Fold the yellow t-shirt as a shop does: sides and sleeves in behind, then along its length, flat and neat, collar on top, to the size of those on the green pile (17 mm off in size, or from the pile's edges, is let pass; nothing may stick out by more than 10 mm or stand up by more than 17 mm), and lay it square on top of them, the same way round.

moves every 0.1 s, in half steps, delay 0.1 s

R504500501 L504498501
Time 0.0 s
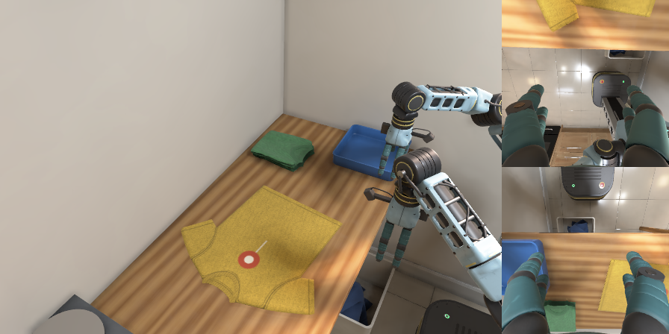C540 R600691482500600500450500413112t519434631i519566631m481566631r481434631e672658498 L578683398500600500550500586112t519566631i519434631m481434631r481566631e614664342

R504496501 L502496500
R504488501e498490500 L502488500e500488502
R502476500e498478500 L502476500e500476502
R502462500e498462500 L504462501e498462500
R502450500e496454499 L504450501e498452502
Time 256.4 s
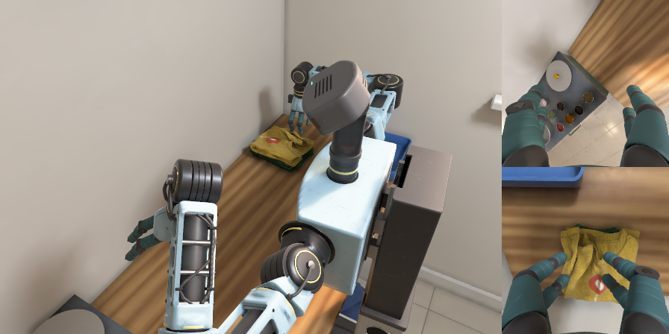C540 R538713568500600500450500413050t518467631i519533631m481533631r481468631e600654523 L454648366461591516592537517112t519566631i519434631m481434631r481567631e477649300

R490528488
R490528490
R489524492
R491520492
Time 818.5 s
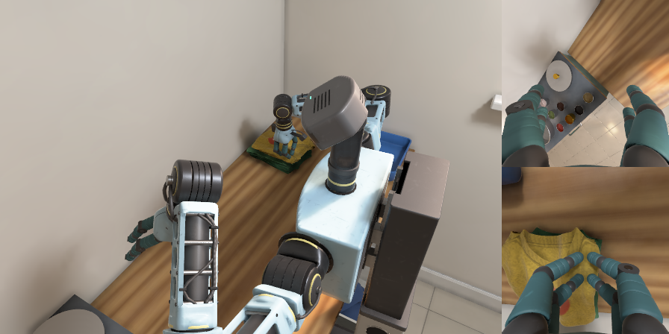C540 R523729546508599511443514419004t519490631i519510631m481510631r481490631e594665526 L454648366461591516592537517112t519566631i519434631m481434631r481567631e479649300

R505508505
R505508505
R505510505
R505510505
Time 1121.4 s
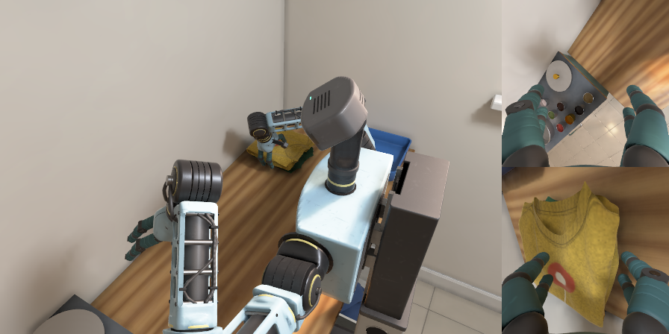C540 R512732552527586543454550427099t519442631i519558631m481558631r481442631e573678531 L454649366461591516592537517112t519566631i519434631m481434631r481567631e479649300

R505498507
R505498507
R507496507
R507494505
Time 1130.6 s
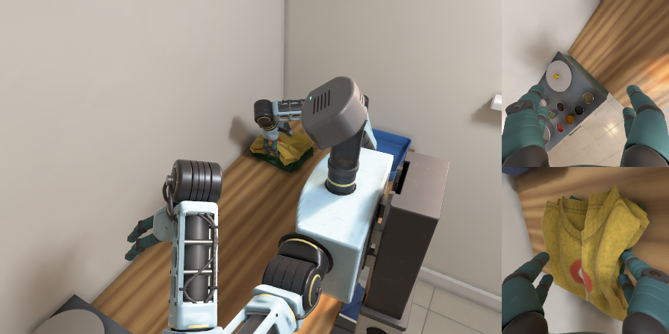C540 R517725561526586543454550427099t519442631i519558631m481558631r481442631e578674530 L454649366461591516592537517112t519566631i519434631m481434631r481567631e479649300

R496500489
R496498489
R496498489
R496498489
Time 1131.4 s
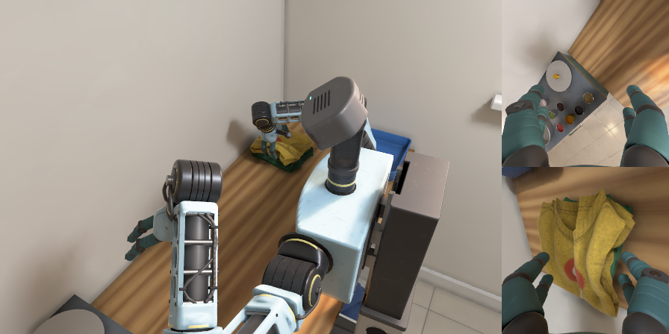C540 R515725557527586543454550427099t519442631i519558631m481558631r481442631e576675531 L454649366461591516592537517112t519566631i519434631m481434631r481567631e479649300

R497500491
R497498491
hold
hold
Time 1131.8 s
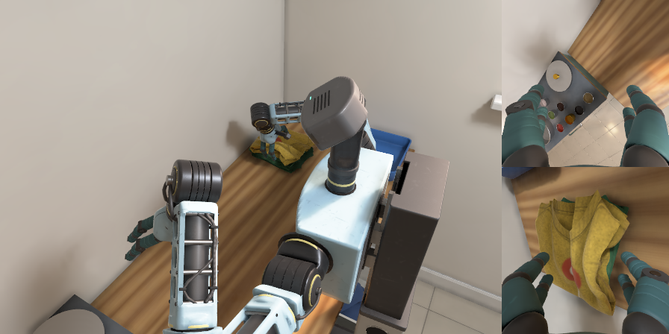C540 R514725556527586543454550427099t519442631i519558631m481558631r481442631e576675531 L454649366461591516592537517112t519566631i519434631m481434631r481567631e479649300

hold
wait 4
R502494500497500504500t500505501i500494501m500494501r500506501
R502490500493500505500t500514502i500480502m500480502r500520502
R502486500491500506500t500505500i500495500m500495500r500505500
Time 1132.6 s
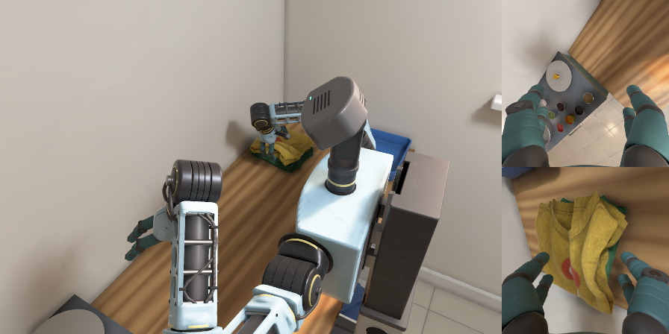C540 R514725556526587542454550426098t519443631i519557631m481557631r481443631e576675531 L454649366461591516592536517112t519566631i519434631m481434631r481567631e479649300

R502484500491500504500t500503499i500498499m500498499r500502499
R502484500491502506500t500501499i500501499m500500499r500500499
R502484502491502506500t500506500i500490500m500490500r500510500
R504484503491500506500t500519500i500471498m500471498r500529498
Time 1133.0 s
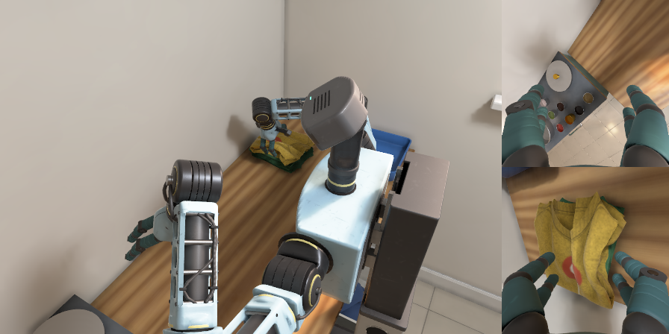C540 R514723556523590538452544424082t519450631i519549632m481549632r481451632e577674531 L454649366461591516592537517112t519566631i519434631m481434631r481567631e479649300

R504484503491500506500t500505500i500497499m500497499r500503499
R504486503490500508500t500504499i500500499m500500499r500500499
R502488502490500508500t500501500i500504500m500503500r500497500
R503490505488500508500t500504500i500499500
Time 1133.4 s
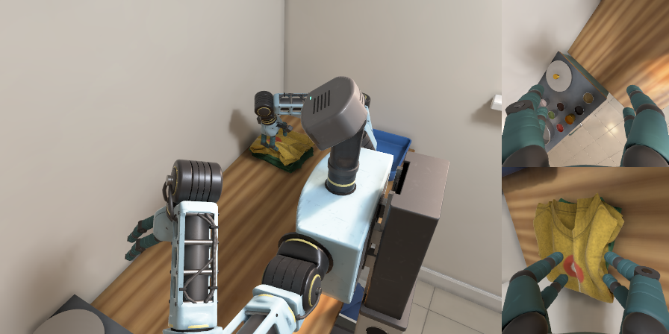C540 R514721556520593532450538422060t519461631i519537631m481537631r481463631e579672530 L454649366461591516592537517112t519566631i519434631m481434631r481567631e479649300

R503492505488500508500t500505500i500495500m500495500r500505500
R503494505488500508500t500505500i500495500m500495500r500505500
R504496503489500506500i500493499m500493499r500507499
R504498503489500506500t500515497i500477495m500477495r500523495
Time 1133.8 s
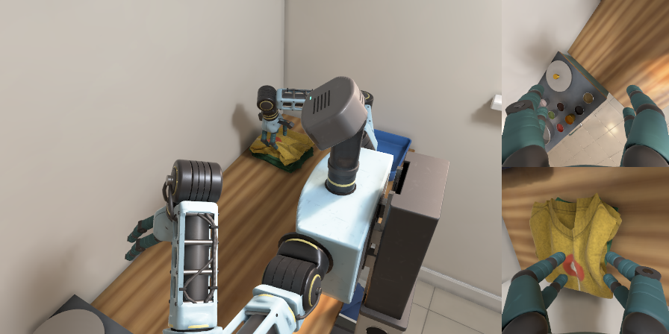C540 R514719557515595526449530420053t519466631i519535631m481534631r481466631e581671530 L454649366461591516592537517112t519566631i519434631m481434631r481567631e479649300

R503498505490500508500t500505500i500495500m500495500r500505500
R503500505490502508500t500505501i500496501m500496501r500504501
R503500507490502508500t500505500i500494500m500494500r500506500
R505502507488502508500t500516495i500477492m500476492r500524492
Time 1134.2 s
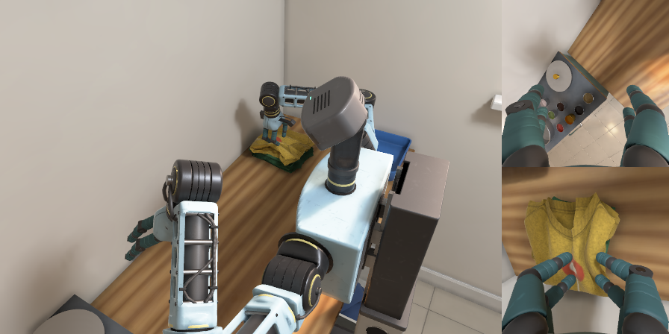C540 R514719558511597520448523418034t519474631i519524630m481523630r481477630e583670530 L454649366461591516592536517112t519566631i519434631m481434631r481567631e479649300

R505502507488500508500t500505500i500496500m500496500r500504500
R505502507491500506500t500502502i500500502m500500502r500499502
R505502507491500506500t500499502i500501502m500501502r500499502
R503504505491500506500t500510497i500486495m500485495r500515495
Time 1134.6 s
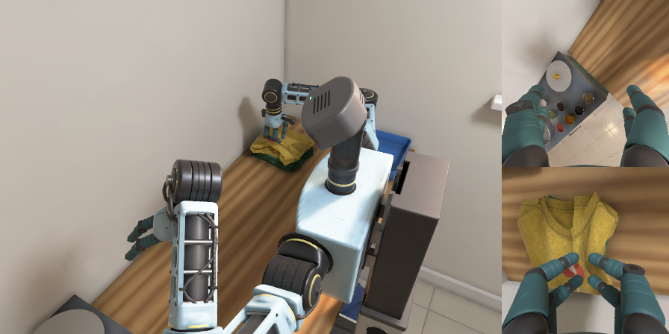C540 R515720559507599514446515417015t519482630i519514629m481513629r481486629e584669530 L454649366461591516592537517112t519566631i519434631m481434631r481567631e479649300

R503506507491500506500t500501500i500502501m500502501r500498501
R503506505493500507500
R503506505493502505500
R504504503
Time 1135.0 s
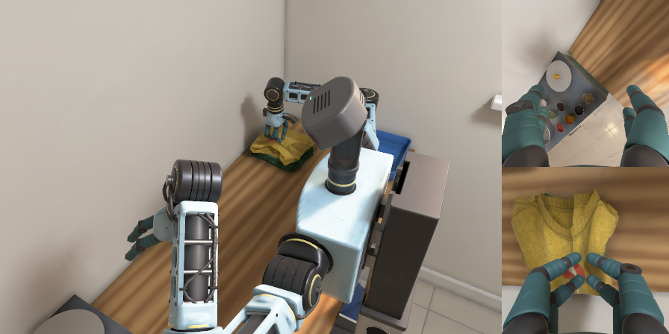C540 R515721560504600508446509416010t519485630i519512630m481512630r481488630e585669529 L454649366461591516592537517112t519566631i519434631m481434631r481567631e479649300

hold
hold
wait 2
R502502498
R502508498
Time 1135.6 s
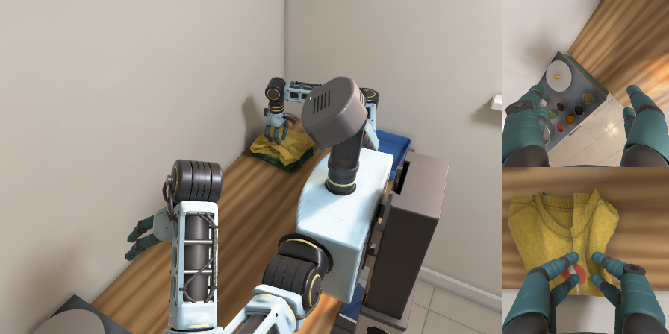C540 R515722561503600506445506417017t519483631i519517631m481516631r481483631e585669529 L454649366461591516592537517112t519566631i519434631m481434631r481567631e479649300

R502512498
R502514498
R502512498
R500512498
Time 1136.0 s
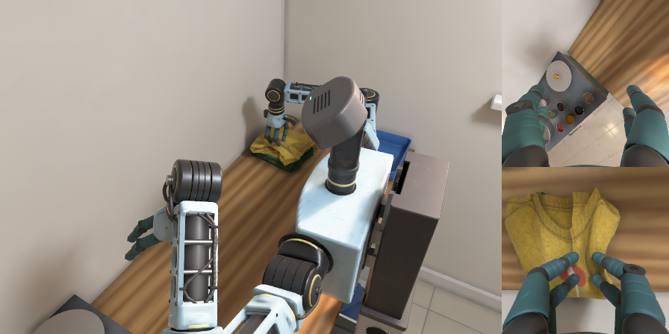C540 R515723560503600506445506417017t519483631i519517631m481516631r481483631e585669529 L454649366461591516592537517112t519566631i519434631m481434631r481567631e479649300

R499512496
R497512493
R497510491
R497510491
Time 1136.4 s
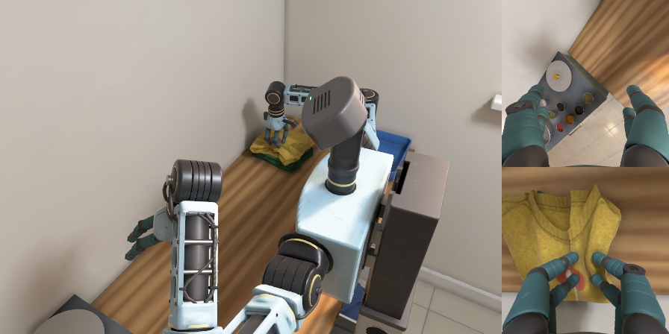C540 R515726560503600506445507417017t519483631i519517631m481516631r481483631e585669529 L454649366461591516592537517112t519566631i519434631m481434631r481567631e479649300

R497510491
R496510489
R496510489
R496510489
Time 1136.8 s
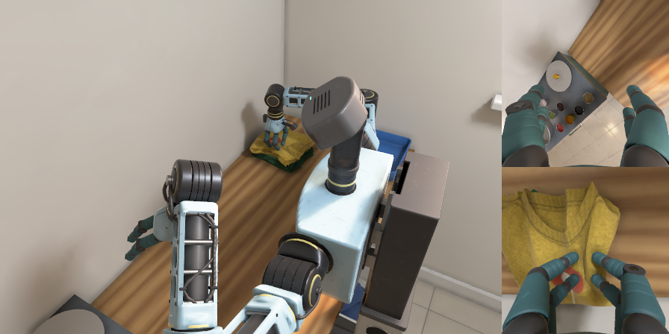C540 R514728559503600506445507417017t519483631i519517631m481516631r481483631e585670529 L454649366461591516592537517112t519566631i519434631m481434631r481567631e479649300

R496510491
R497508491
R497508491
R497508491
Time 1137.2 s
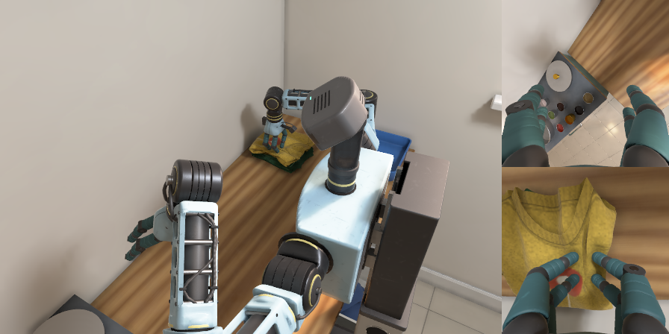C540 R513730557503600506445507417017t519483631i519517631m481516631r481483631e584670529 L454649366461591516592537517112t519566631i519434631m481434631r481567631e479649300

R497508491
R499508494
R499506496m500501500
R500506498t500499500
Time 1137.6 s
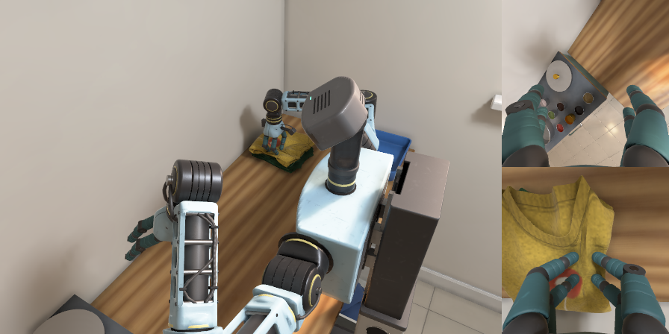C540 R513731556503600506445507417017t519483631i519517631m481516631r481483631e584671529 L454649366461591516592537517112t519566631i519434631m481434631r481567631e479649300

R500506498
R500508498
hold
Rm500502500
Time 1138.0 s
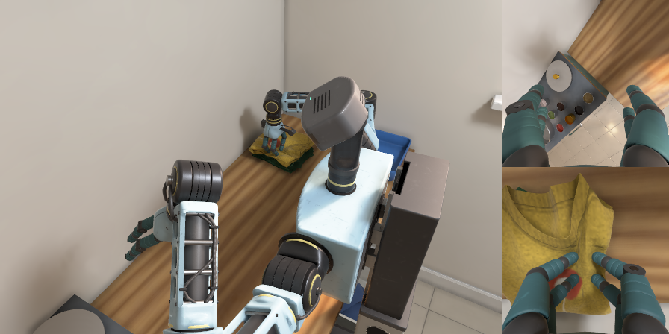C540 R513732556503600506445507417018t519483631i519517631m481516631r481483631e584671529 L454649366461591516592537517112t519566631i519434631m481434631r481567631e479649300

Rt499500500
hold
Rm500502501
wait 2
Rt500500501
R500506498
Rt501500501
Rt501500500i500501500r500500499
R502506500
Ri500502501
Rr500501500
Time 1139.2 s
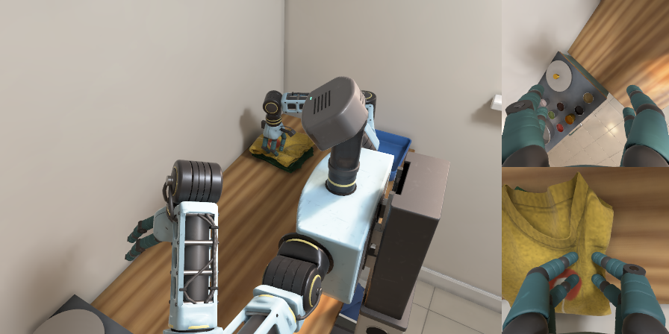C540 R512732556503600506445507417018t519483631i519516631m481517631r481483630e584671529 L454649366461591516592537517112t519566631i519434631m481434631r481567631e479649300

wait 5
Rr500501501
Ri500502501
Rm500502501
hold
hold
R500500498t500501500m500501501
R500494498i500502500
R502490498r500501499
R502486498t499501500i500501500
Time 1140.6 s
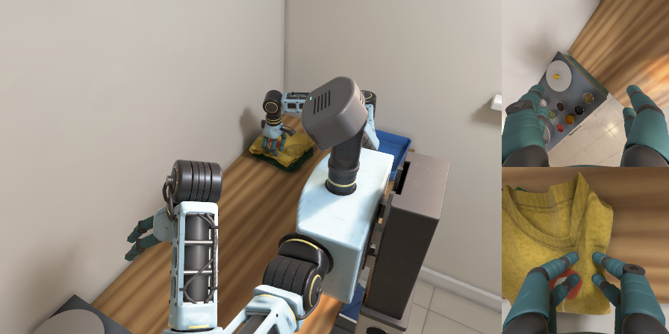C540 R512732556503600506445507417018t519483631i519518631m481517632r481483632e584671529 L454649366461591516592537517112t519566631i519434631m481434631r481567631e479649300

R502482498
R502480498t499497500i500502500m500503500r500497500
R500480498t500496500m500503499r500496500
R500482500t501494500i500504500m500504499r500494500
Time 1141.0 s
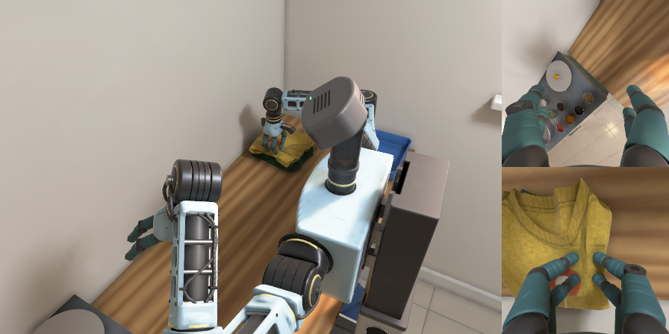C540 R513729556503600506445507417020t518483631i519519631m481519632r481483631e584671529 L454649366461591516592537517112t519566631i519434631m481434631r481567631e479649300

R500484500t501494500i500505500m500504499r500494500
R502486498i500505500m500504500r500495500
R503486494504498499500t500494500i500506500m500506500r500494500
R505486493509498496500t500495500i500505500m500505500r500495500
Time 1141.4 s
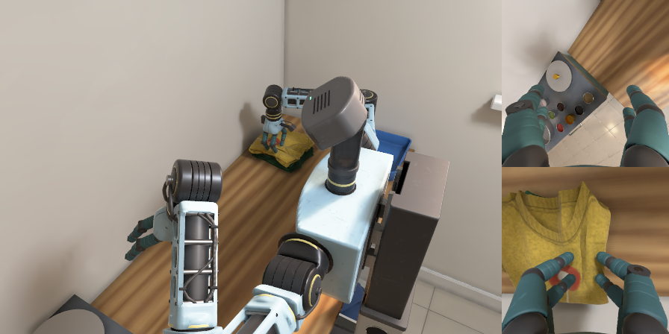C540 R513726556503600506445507417031t519476631i519524631m481523631r481477631e584670529 L454649366461591516592537517112t519566631i519434631m481434631r481567631e479649300

R508486487511498494500t500493500i500507500m500507500r500493500
R511488484512498492500
R514490478512498492500t500494500i500507500m500507500r500493500
R517490475512498490500
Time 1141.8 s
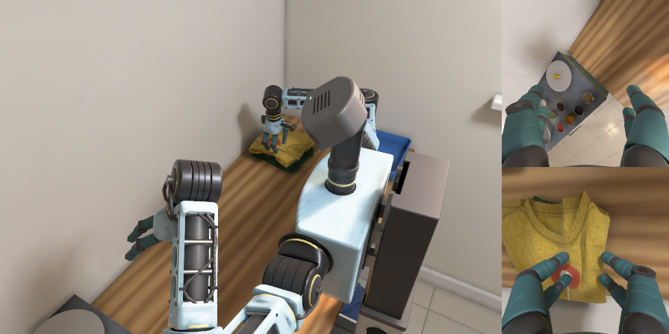C540 R514724554506599513447514417045t519469631i519530631m481530631r481470631e585670529 L454649366461591516592537517112t519566631i519434631m481434631r481567631e479649300

R519492473512500490500t500493500i500507500m500508500r500492500
R519492473512500490500t500495500r500495500
R519494475512498492500t500492500i500508500m500508500r500492500
R518496477512498492500t500495500
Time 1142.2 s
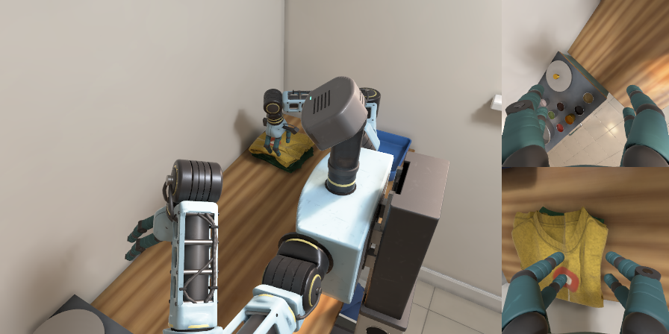C540 R517723550511597520448523418058t519462631i519537632m481537631r481463631e586669529 L454649366461591516592537517112t519566631i519434631m481434631r481567631e479649300

R518502479512498492500t500493500i500508500m500508500r500492500
R518506481514500490500t500495500r500494500
R516510481514500490500t500493500i500508500m500508500r500492500
R515512482514500490500t500494500
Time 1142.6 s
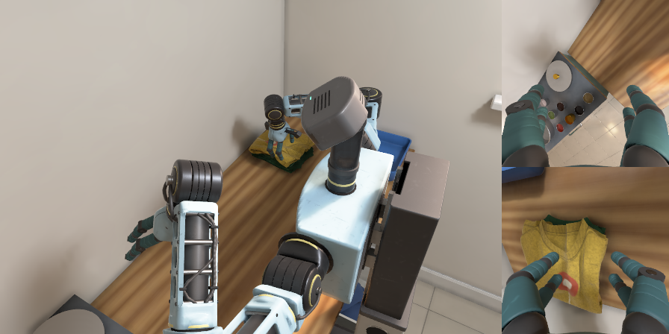C540 R520723547516595528450532419073t519455631i519544632m481545631r481456631e587668529 L454649366461591516592537517112t519566631i519434631m481434631r481567631e479649300

R515514484512500492500t500493500i500508500m500508500r500492500
R515516484512500492500
R513516486514500492500r500496500
R512516490514500492500
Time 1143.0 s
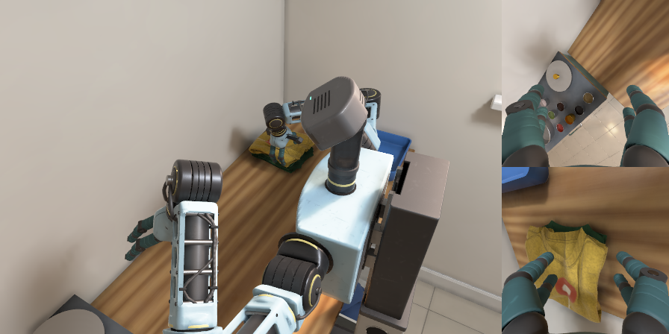C540 R522726544521592535452540422088t519448631i519552632m481552632r481448631e587669529 L454649366461591516592536517112t519566631i519434631m481434631r481567631e479649300

R509516494509500494500
R507514495
R505512497502500498500
R505512497
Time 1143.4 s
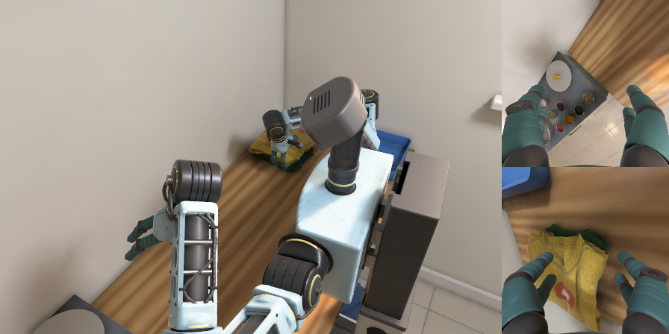C540 R523729543524589539453546424089t519447631i519553632m481553631r481447631e586670529 L454649366461591516592536517112t519566631i519434631m481434631r481567631e479649300

R504510499
R506510499
R504510501
R504508501
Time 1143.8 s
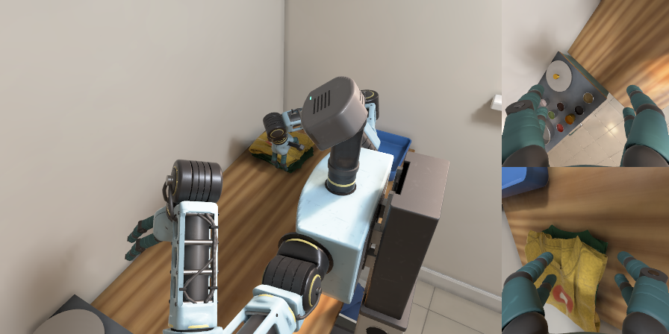C540 R524730543524589540454546425089t519447631i519553632m481553631r481447631e586670529 L454649366461591516592537517112t519566631i519434631m481434631r481567631e479649300

hold
R502502500
hold
hold
hold
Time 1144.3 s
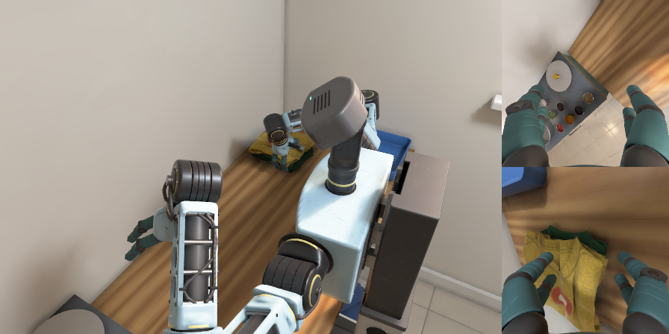C540 R524732544524589540454546424089t519447631i519553632m481553631r481447631e586670529 L454649366461591516592537517112t519566631i519434631m481434631r481567631e479649300

R500500502500498500500
R497500504
R495500505500494498500
R495500507
R495500507502492500500
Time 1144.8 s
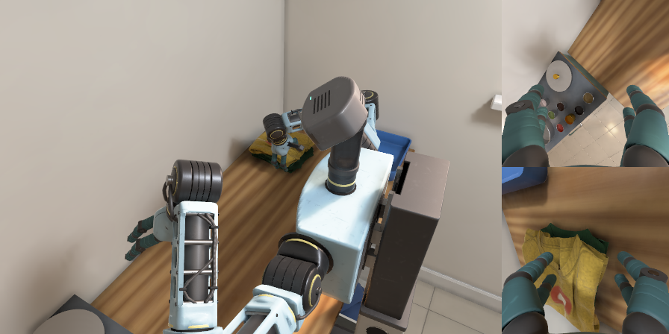C540 R524732544524589540455546423089t519447631i519553632m481553631r481447631e586671529 L454649366461591516592537517112t519566631i519434631m481434631r481567631e479649300

R495498507502492500500
R495498507500492500500
R495498507500492500500
R497500508500492500500
